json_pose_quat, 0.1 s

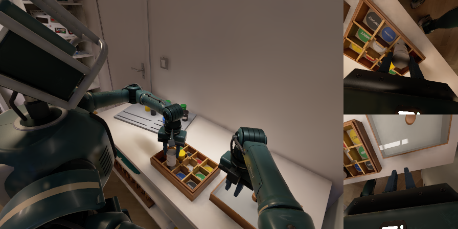R 469 -223 1012, 0 0 -100, 26 -97 0, 20. L 394 49 965, -1 1 -100, -72 70 1, 43. Base. Camera 127 -414 1500, 42 74 -53, 88 -48 2
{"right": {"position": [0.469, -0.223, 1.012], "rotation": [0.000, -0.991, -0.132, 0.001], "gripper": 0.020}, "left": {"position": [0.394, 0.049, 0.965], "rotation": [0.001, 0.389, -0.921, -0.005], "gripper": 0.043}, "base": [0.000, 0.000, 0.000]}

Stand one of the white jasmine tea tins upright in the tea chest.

{"right": {"rotation": [0.000, -0.991, -0.132, 0.000]}, "left": {"position": [0.394, 0.049, 0.936], "rotation": [0.000, 0.389, -0.921, -0.004], "gripper": 0.033}}
